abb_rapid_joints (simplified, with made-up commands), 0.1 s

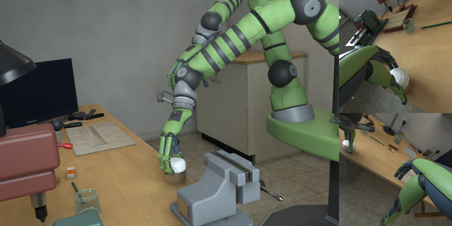R joints -13 2 4 123 127 -33 -130, 532 -191 209, 0 0 -100, 100 0 0, 112, tips 15 -22 143, 23 104 144, 6 104 144. L joints -26 50 -9 83 -61 53 100, 740 98 49, 0 1 -100, -72 -69 0, 78, tips 15 6 144, 23 -86 144, 6 -87 144. Torso joints 324. Camera 1087 916 413, -37 -90 -24, -91 40 -7
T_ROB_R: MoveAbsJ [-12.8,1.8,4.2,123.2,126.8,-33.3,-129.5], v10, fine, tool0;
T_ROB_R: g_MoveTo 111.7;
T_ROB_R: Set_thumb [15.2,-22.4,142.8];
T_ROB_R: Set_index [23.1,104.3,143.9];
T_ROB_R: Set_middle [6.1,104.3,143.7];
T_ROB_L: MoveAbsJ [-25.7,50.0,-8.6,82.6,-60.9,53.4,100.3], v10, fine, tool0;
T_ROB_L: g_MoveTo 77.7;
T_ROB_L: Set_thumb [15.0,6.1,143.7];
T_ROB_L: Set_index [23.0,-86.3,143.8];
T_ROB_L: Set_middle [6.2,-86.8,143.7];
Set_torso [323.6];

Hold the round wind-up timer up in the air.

T_ROB_R: g_MoveTo 93.5;
T_ROB_R: Set_thumb [15.2,-14.4,145.8];
T_ROB_R: Set_index [23.1,92.3,143.9];
T_ROB_R: Set_middle [6.1,92.3,143.7];
T_ROB_L: MoveAbsJ [-25.7,50.1,-8.6,82.7,-60.9,53.4,100.5], v10, fine, tool0;
T_ROB_L: g_MoveTo 69.6;
T_ROB_L: Set_thumb [15.0,1.1,144.7];
T_ROB_L: Set_index [23.0,-81.3,143.8];
T_ROB_L: Set_middle [6.2,-81.8,143.7];
